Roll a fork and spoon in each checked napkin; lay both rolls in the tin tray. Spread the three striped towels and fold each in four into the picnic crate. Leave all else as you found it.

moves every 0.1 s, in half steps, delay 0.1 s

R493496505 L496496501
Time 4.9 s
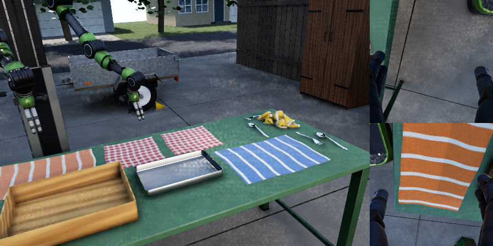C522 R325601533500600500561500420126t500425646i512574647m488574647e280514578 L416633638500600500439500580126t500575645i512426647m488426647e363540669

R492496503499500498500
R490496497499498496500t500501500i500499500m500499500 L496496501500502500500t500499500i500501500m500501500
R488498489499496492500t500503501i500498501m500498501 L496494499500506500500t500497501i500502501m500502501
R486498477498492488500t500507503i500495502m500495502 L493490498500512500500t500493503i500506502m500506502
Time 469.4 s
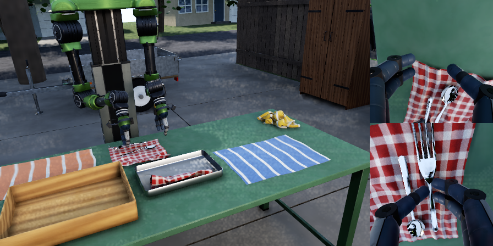C522 R417647571499600502463498593003t500489646i512509646m488509647e346606642 L460641594497600506546507411046t500532646i512469647m488468647e440607688

R537508502
R523510500
R515512499
R508512499
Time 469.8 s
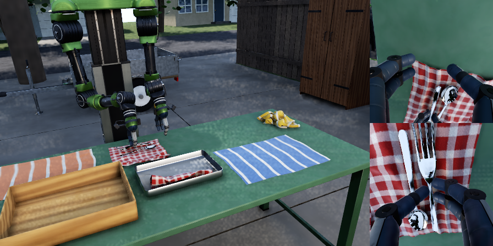C522 R424649572499600502463498593003t500489646i512509646m488509647e351605640 L460641594497600506546507411046t500532646i512469647m488468647e440607688

R504510501
R501510502
R499510503
R499508503
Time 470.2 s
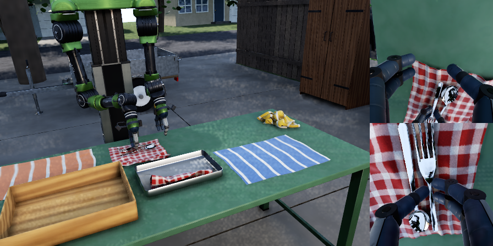C522 R426651571500600502463498593003t500489646i512509646m488509647e351605639 L460641594497600506546507411046t500532646i512469647m488468647e440607688

R499506503
R500504500
hold
hold
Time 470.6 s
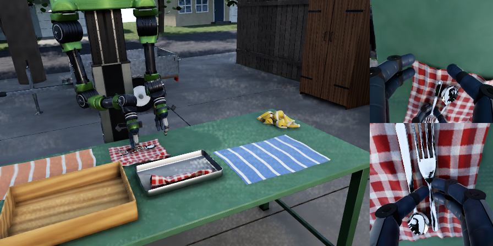C522 R426653572499600502463498593003t500489646i512509646m488509647e351605639 L460641594497600506546507411046t500532646i512469647m488468647e440607688

R499500503
hold
hold
hold
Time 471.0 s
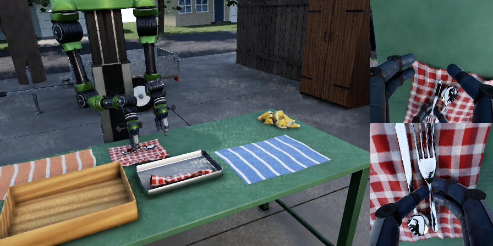C522 R426653572500600502463498593003t500489646i512509646m488509647e351605639 L460641594497600506546507411046t500532646i512469647m488468647e440607688

Rt500507497m500494498
R497498503t500504498i500498499m500497499
Rt500499499i500502499m500502499
R498498505t500496500i500505500m500505500
R498498505t500496500m500505500
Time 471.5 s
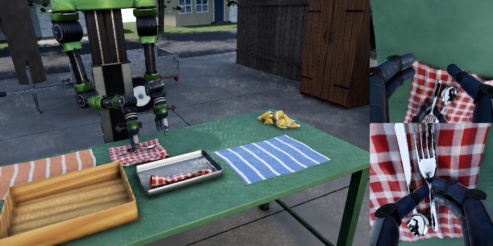C522 R425653572500600502463498593005t500488645i512510646m488510647e351605640 L460641594497600506546507411046t500532646i512469647m488468647e440607688

Rt500496500m500504500
Rt500498500m500502500
R497498503i500501500
R497492503
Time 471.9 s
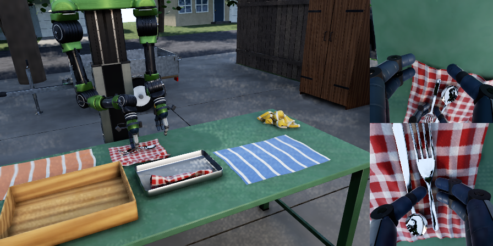C522 R425653572500600502463498593013t500484645i512514646m488515647e351605640 L460641594497600506546507411046t500532646i512469647m488468647e440607688

R497486503t500499500i500502500m500501500
R497474503
R495468504i500501500m500501500
R497474503
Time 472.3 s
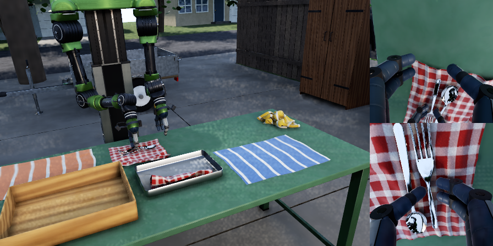C522 R425651573500600502463498593015t500483645i512516646m488515647e350605640 L460641594497600506546507411046t500532646i512469647m488468647e440607688

R498484501
R498494501
hold
hold
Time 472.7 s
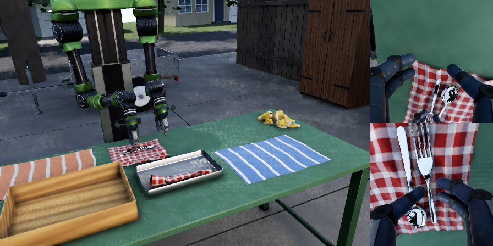C522 R425648573500600502463498593016t500483645i512516647m488516647e350605640 L460641594497600506546507411046t500532646i512469647m488468647e440607688

R487494507t500497500i500503500m500503500 L490500501501502502500
R475488513503498501500t500496500i500504500m500505500 L480502503503502501500
R460484520505498502500t500494500i500506500m500506500 L465506504504504501500
R454484525508500504500t500496500i500504500m500504500 L457508505504504501500
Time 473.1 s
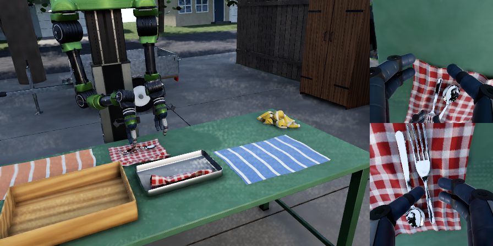C522 R422647574499600502462498593022t500480645i512519647m488519647e349606641 L458641594497600507545508411046t500532646i512469647m488468647e440607688

R450488526508500504500t500494500i500506500m500506500 L451510505505506502500
R452490525508500504500t500496500i500504500m500504500 L450510503503506503500
R452496525508500504500t500495500i500506500m500506500 L448510502503506503500
R453498523508500504500i500504500 L446510502503506503500
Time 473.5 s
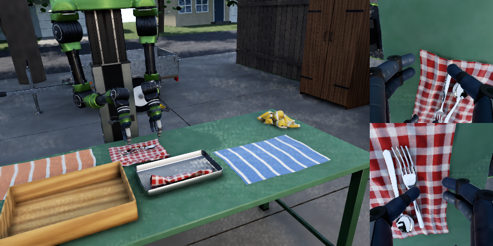C522 R415645578498600507462493592033t500474645i512524647m488524647e345606644 L451643594496599510542511410046t500532646i512469647m488468647e440607688

R454504525508500504500t500495500i500505500m500505500 L444512503503506503500
R457504522508500504500 L443512501503506503500
R461508522t500497500i500503500m500503500 L449512499
R470508517505500502500 L455510499503504501500
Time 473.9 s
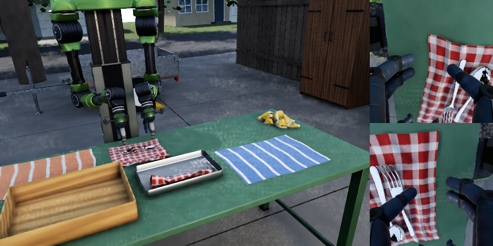C522 R407646582496599511463488592043t500469645i512530647m488530647e340607647 L442645594495599512539513409046t500532646i512469647m488468647e439607688

R479506514 L470506500
L484502502501502502500
R497500503
hold
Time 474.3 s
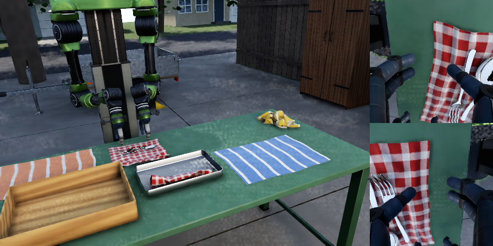C522 R404647583495599513463486592045t500468645i512531647m488531647e338607649 L437646594495599513537514408046t500532646i512469647m488468647e439607687

hold
hold
R498502501 L498502501
R496506501 L498506501
R496512501 L496512501
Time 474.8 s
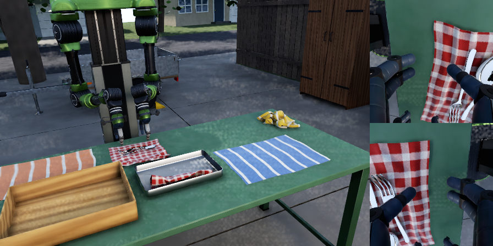C522 R404647583495599513463486592045t500468645i512531647m488531647e338607649 L437646594494599513537514408046t500532646i512469647m488468647e439607687

R495518504 L497518503
R495522504 L495522504
R493524505 L493524505
R494522502 L493522505
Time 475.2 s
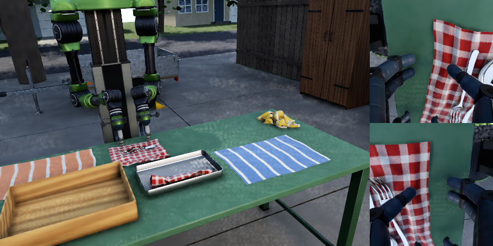C522 R403649584495599513463486592045t500468645i512531647m488531647e337607650 L436649594494599513537514408046t500532646i512469647m488468647e439607688

R494518502 L494518502
R496512501 L497514503
R497508503 L498510501
hold
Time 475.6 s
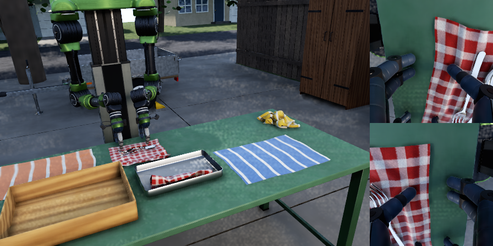C522 R403653584495599513463486592045t500469645i512531647m488531647e336607651 L435652594495599513537514408046t500532645i512469647m488468647e439607689

R498506505 L497506503
R496506508t500499501 L496506508
R495506510 L496504512
R491506518 L494504519
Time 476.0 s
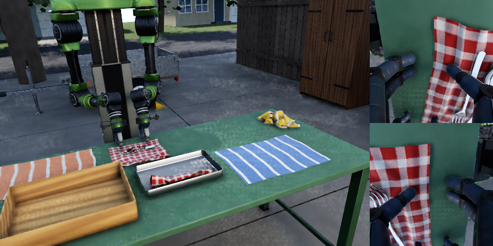C522 R403653584495599512463487592045t500468645i512531647m488531647e336607651 L435653594495599512537513408046t500531645i512469647m488468647e439607689

R489508523 L492504526t500501501
R487508530 L490504531
R487508530 L490506533
R486508532t500502500 L489506534
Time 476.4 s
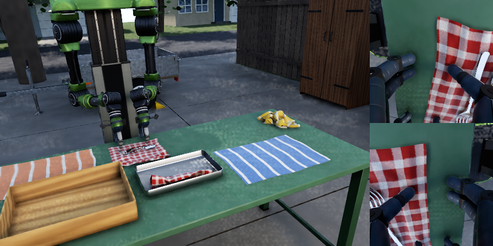C522 R402652586496599511463488592048t500466646i512531647m488531647e334607653 L434653597495599512537513408047t500533646i512469647m488468647e439607692

R486508532 L488506532t500499500
R485508535t500503500 L487506534
R485508535 L487506536
R484508538 L486506539t500499500
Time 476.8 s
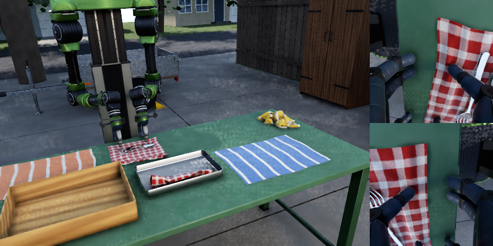C522 R400653590496599511462488592047t500467646i512531647m488531647e330607656 L432653602495599512537513408047t500533646i512469647m488468647e440607696

R484506538t500503500 L485506541
R482508540 L484506544t500498500
R483506542t500503500 L484506546
R482506545 L482506546
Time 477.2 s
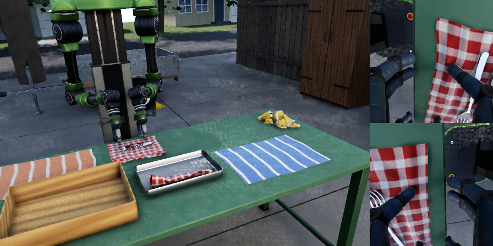C522 R398653596496599511462488592046t500468645i512531647m488531647e326606659 L430653608495599512537513408047t500533645i512469647m488468647e441606702

R482506545 L482504546
R481506543 L482504545t500499501
R484506539 L483504542
R486506532 L487504534
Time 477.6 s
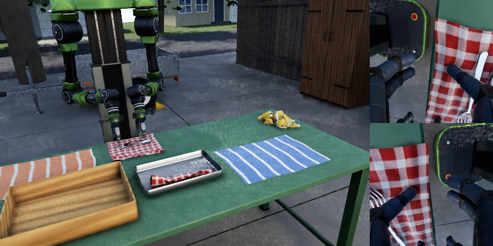C522 R395653602495599511463488592045t500469645i512531647m488531647e321605661 L427653615495599512537513408046t500532645i512469647m488468647e443606708

R490506525t500501500 L492506526
L495506517
hold
Rt500500501
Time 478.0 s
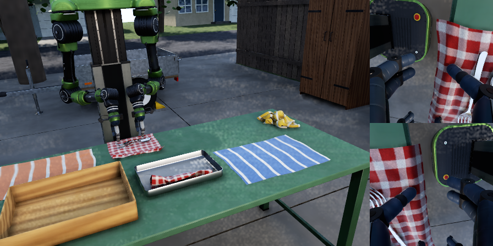C522 R394653606495599511462488592045t500469645i512531647m488531647e318604663 L426653619495599512537513408046t500532646i512469647m488468647e444605711

hold
hold
R498506505500500500500 L499504504500500500500
R498506505495500498500 L499504504495500498500
R498504505487500494500 L498502505487500494500
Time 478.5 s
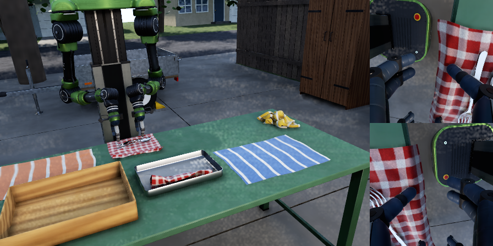C522 R394653606496599511462488592045t500469646i512531647m488531647e318604663 L426653619495599511537512408046t500532646i512469647m488468647e445605711

R498500505478500493500t500499500 L498500505478500491500
R498500505471500489500 L498498505470500487500t500500499
R498500505466500487500 L497498503465500485500
R498502505462500484500 L499502503462500484500
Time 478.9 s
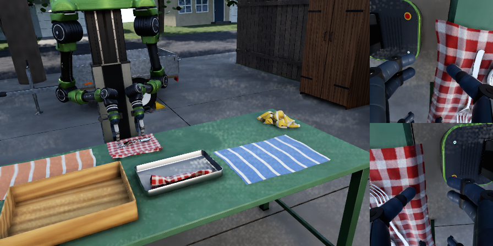C522 R393653606500600498462502593046t500468646i512531647m488531647e312603664 L426653619501600499538498407046t500531646i512469647m488468647e448603716

R499506503462500484500 L499506503461500484500t500501500
R499510503460500482500 L499510503461500484500
R501514502461500484500 L498514501461500484500
R501516502461498484500 L500516500461500484500
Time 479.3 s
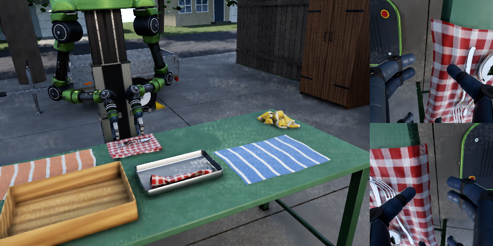C522 R393654606509597476464525590046t500468646i512531647m488531647e302599663 L426654619510597477537475411046t500532645i512469647m488468647e456601722

R502516499461498484500 L499516498461502484500
R501516497460498482500 L500516500459502485500
R501516496457500481500 L501516497458502483500
R502516495455500480500 L502516495455500482500
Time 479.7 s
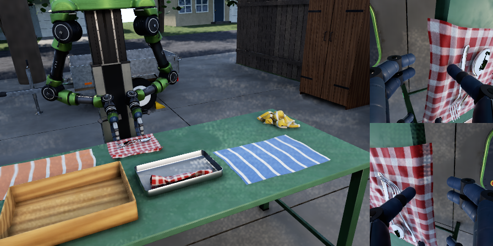C522 R394656606518588455467548581046t500468646i512531647m488531647e295597656 L426656618518588456533452419046t500532645i512469647m488468647e464599722

R506514492457500481500 L503514490455500482500
R509510488465500485500 L502510487466500487500
R507504485478500491500 L503506484476502492500
R507502483 L507502483
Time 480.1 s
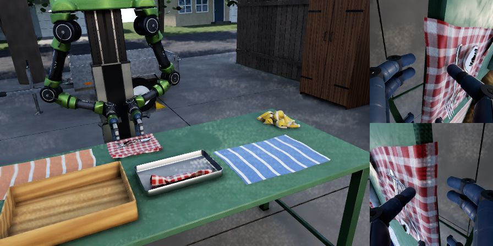C522 R395658604526573437472568568046t500468646i512531647m488531647e295597650 L427658616526573437528432432046t500532645i512469647m488468647e468599717

R507498483495500498500 L509498482495500498500
R506496487 L506496487
R504494492 L504494492
R501490497 L501490497
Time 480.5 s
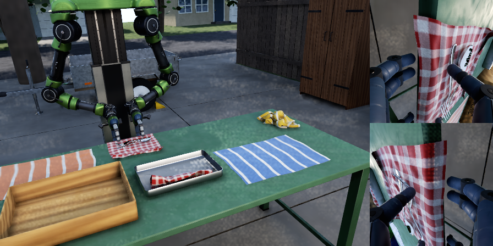C522 R396658601527570434474571565046t500468646i512531647m488531647e297598651 L428658613527571434527429435046t500532645i512469647m488468647e466599717

R500488500 L500488500
R499484503 L499486503
R497484503 L499484504
R498484505 L498484505
